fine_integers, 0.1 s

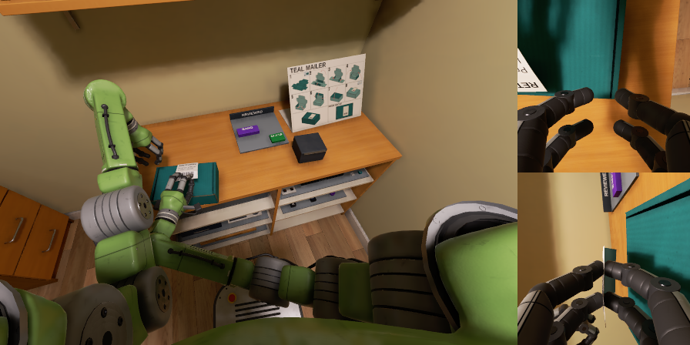R 497 191 905, 96 -19 -20, -20 4 -98, 0, tips 18 -5 146, 18 6 146, -18 5 147, -18 -6 146. L 591 314 920, 2 0 -100, 0 100 0, 20, tips 19 18 146, 18 -18 147, -18 -18 147, -18 19 147. Base. Camera 104 -9 1464, 56 -8 -83, -15 -99 0
49664,19098,90532,-12489,15139,-12297,0,1844,-524,14624,1842,646,14561,-1842,489,14699,-1842,-647,14643,59080,31402,92032,-24,31167,-33,2010,1857,1815,14640,1842,-1795,14665,-1842,-1835,14662,-1842,1861,14683,0,0,0

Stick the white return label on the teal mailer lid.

49733,19396,89971,-12435,15589,-12399,0,1786,199,14306,1842,-374,14070,-1842,-1311,13718,-1842,426,14190,59148,31543,92026,385,31175,-52,2002,1857,1794,14723,1842,-1851,14662,-1842,-1870,14701,-1842,1859,14658,3,2,4
